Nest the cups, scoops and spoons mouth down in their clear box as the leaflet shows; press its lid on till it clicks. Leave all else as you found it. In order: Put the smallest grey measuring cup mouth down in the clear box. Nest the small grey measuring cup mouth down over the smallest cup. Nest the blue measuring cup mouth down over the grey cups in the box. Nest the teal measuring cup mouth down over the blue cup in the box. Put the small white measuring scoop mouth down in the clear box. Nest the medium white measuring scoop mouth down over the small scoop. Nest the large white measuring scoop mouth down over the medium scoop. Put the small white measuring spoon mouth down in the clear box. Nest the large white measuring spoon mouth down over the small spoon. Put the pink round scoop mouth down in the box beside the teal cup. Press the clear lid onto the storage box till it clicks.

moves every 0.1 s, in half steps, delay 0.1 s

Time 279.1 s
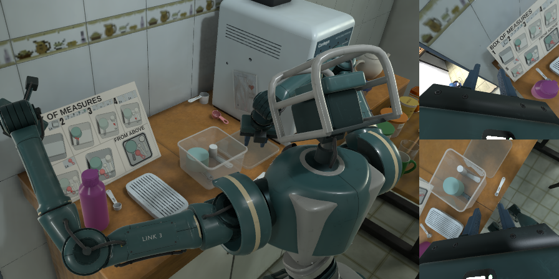C536 R547683491499590543600502498039e603622516 L391647453462559571582557497040e451661367

L464534444473476502500
L468532447475478502500
L475524459479484501500
L483514475487490501500
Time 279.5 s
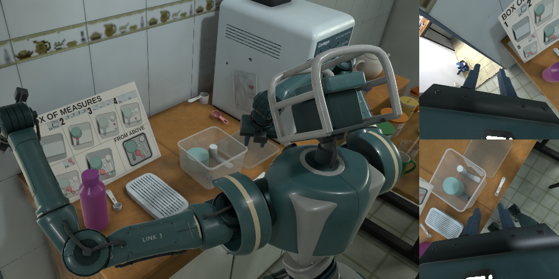C536 R547683491499590543600501498039e603622516 L382655439449571548581559500040e451661367

L492506490494494500500
hold
hold
B500499499
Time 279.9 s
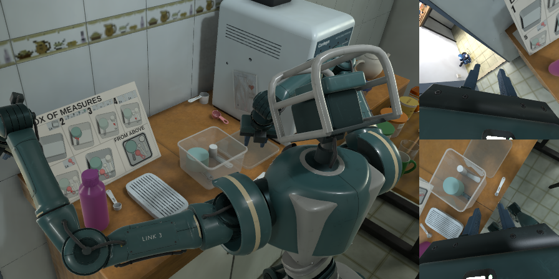C536 R547683491499590543600501498039e603622516 L381656436447573543581559500040e451661367

B502495492
L502500500 B505488480
B508480466
B510473456
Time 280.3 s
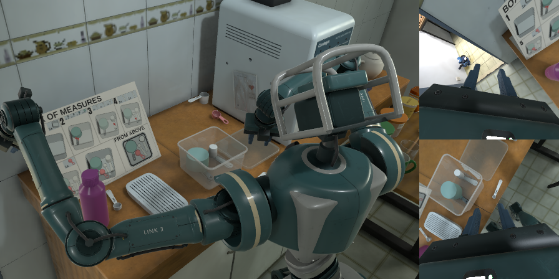C536 R554683496502590543600501492039e612622518 L385657451450573546581559496040e451661378

B511470450
B511470450
B510472454
B508478463
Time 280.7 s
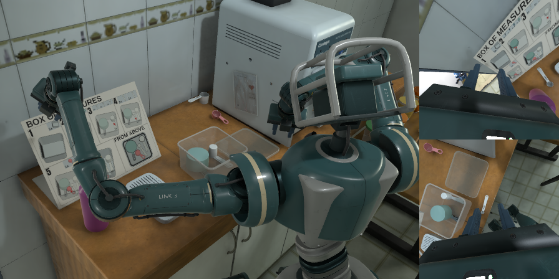C536 R574683508508590542598502479039e631622522 L400656486456573552579559485040e455661401

B506485473
B503493487
B503495491
B507490481
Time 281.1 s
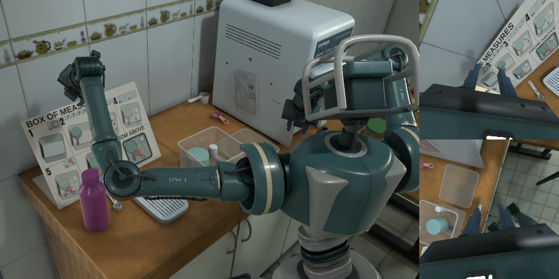C536 R584683513510590541596502472039e645622523 L410656503460573555578559479040e459661418

B513481464
B518474452
B520471446
B519471446
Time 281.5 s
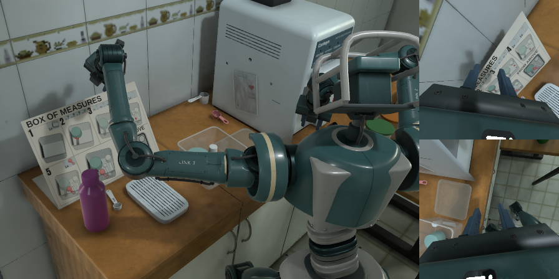C536 R604683523516590540591501460039e666622524 L430656537468573560575559469040e467661446

B517474452
B513481464
B507490480
B504496490
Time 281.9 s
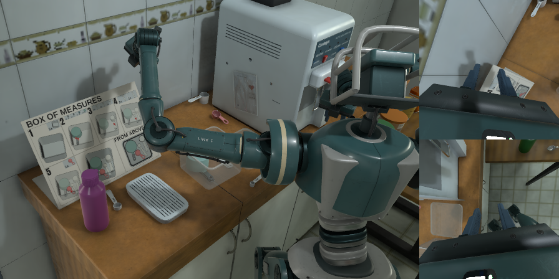C536 R621684529520591537586502450039e681622524 L450656562474573563571559461040e476661466

B509493483
B518486465
B526478449
B530475441
